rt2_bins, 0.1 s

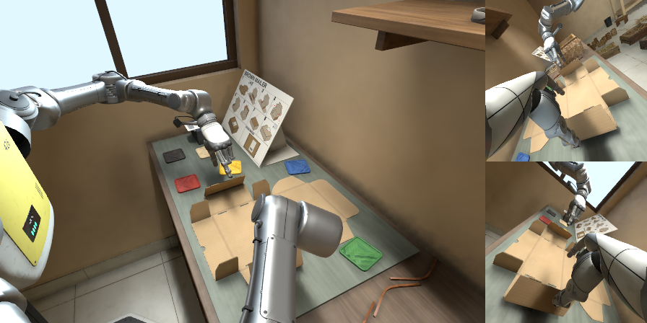R 589 -157 143, 3 21 -98, 15 97 22, 61, tips 10 -1 134, 16 104 135, 7 47 80, -11 43 71. L 577 154 147, 4 -20 -98, -15 97 -21, 66, tips 9 5 134, 16 -107 135, 7 -47 80, -11 -43 71. Base. Camera 362 -557 690, 31 76 -58, 91 -42 -6

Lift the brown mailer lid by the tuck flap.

0 129 146 126 121 129 132 105 128 128 128 128 128 128 128 128 128 128 128 128 121 123 129 136 130 125 125 128 126 128 128 131 128 128 128 128 128 128 128 128 128 128
